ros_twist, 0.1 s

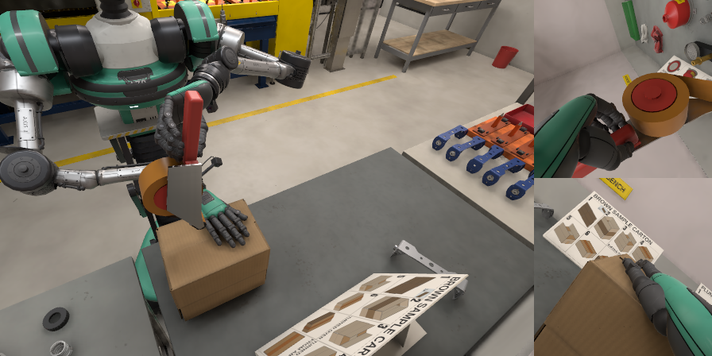R 470 87 130, 45 11 -89, 86 20 46, 31, tips 55 104 75, 27 145 94, 4 155 100, -18 146 96, -40 124 84. L 502 19 470, 94 -12 -33, 11 99 -5, 16, tips 15 -36 124, 20 -69 125, 4 -67 124, -12 -64 121, -28 -67 110. Base. Camera 895 -71 796, -60 39 -70, 49 87 7

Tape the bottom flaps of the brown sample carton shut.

right_twist: {linear: {x: 0.000, y: 0.000, z: 0.000}, angular: {x: 0.00, y: 0.00, z: 0.00}}
right_gripper: {position: 0.031}
right_thumb: {thumb_x: 0.000, thumb_y: 0.000, thumb_z: 0.000}
right_index: {index_x: 0.000, index_y: 0.000, index_z: 0.000}
right_middle: {middle_x: 0.000, middle_y: 0.000, middle_z: 0.000}
right_ring: {ring_x: 0.000, ring_y: 0.000, ring_z: 0.000}
right_little: {little_x: 0.000, little_y: 0.000, little_z: 0.000}
left_twist: {linear: {x: -0.005, y: -0.233, z: -0.025}, angular: {x: 0.00, y: 0.00, z: 0.00}}
left_gripper: {position: 0.001}
left_thumb: {thumb_x: 0.000, thumb_y: 0.000, thumb_z: 0.000}
left_index: {index_x: 0.000, index_y: 0.000, index_z: 0.000}
left_middle: {middle_x: 0.000, middle_y: 0.000, middle_z: 0.000}
left_ring: {ring_x: 0.000, ring_y: 0.000, ring_z: 0.000}
left_little: {little_x: 0.000, little_y: 0.000, little_z: 0.000}
cmd_vel: {linear: {x: 0.000, y: 0.000}, angular: {z: 0.00}}
